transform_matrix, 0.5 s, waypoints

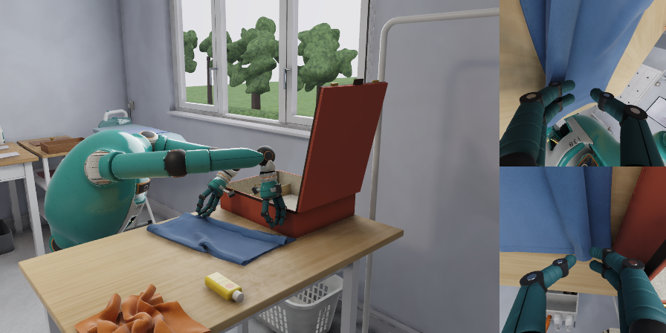R 722 -276 76, 16 -18 -97, 58 81 -6, 18, tips 0 -18 145, 12 17 146, -12 17 146. L 427 -131 57, -49 -52 -70, -20 -71 67, 22, tips 0 20 145, 12 -19 147, -12 -19 147. Base. Camera 771 -1635 624, -10 96 -25, 100 10 -1
right matrix: -0.800 0.578 0.160 0.722 0.551 0.814 -0.185 -0.276 -0.237 -0.060 -0.970 0.076; gripper: 0.018; thumb: 0.000 -0.018 0.145; index: 0.012 0.017 0.146; middle: -0.012 0.017 0.146
left matrix: 0.848 -0.202 -0.490 0.427 -0.471 -0.711 -0.522 -0.131 -0.242 0.674 -0.698 0.057; gripper: 0.022; thumb: 0.000 0.020 0.145; index: 0.012 -0.019 0.147; middle: -0.012 -0.019 0.147
base: 0.000 0.000 0.000

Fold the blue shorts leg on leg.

right matrix: -0.800 0.578 0.163 0.724 0.552 0.815 -0.176 -0.270 -0.235 -0.051 -0.971 0.118; index: 0.012 0.017 0.147; middle: -0.012 0.018 0.147
left matrix: 0.868 -0.286 -0.406 0.454 -0.460 -0.769 -0.444 -0.096 -0.185 0.572 -0.799 0.072; gripper: 0.023; index: 0.012 -0.020 0.147; middle: -0.012 -0.020 0.147
